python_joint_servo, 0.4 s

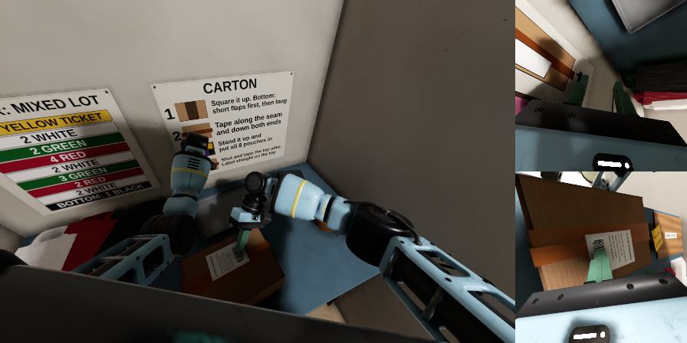R joints 73 -4 -86 60 109 -91 17, 326 102 122, -66 19 -73, -48 65 60, 0. L joints 56 -1 11 61 -36 -95 60, 596 399 148, 12 49 -87, -97 25 0, 46. Torso joints 517. Base. Head 9 41. Camera 95 12 649, 74 11 -66, 15 -99 0
right.servo_j([1.283, -0.069, -1.503, 1.041, 1.899, -1.586, 0.302])
right.gripper.move(0.000)
left.servo_j([0.977, -0.013, 0.189, 1.060, -0.635, -1.653, 1.054])
left.gripper.move(0.046)
torso.move(0.517)
base.move(0.000, 0.000, 0.000)
head.move(0.149, 0.721)

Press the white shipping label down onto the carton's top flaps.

right.servo_j([1.310, -0.052, -1.477, 1.104, 1.910, -1.602, 0.358])
left.servo_j([0.977, -0.014, 0.188, 1.065, -0.636, -1.656, 1.052])
head.move(0.152, 0.723)
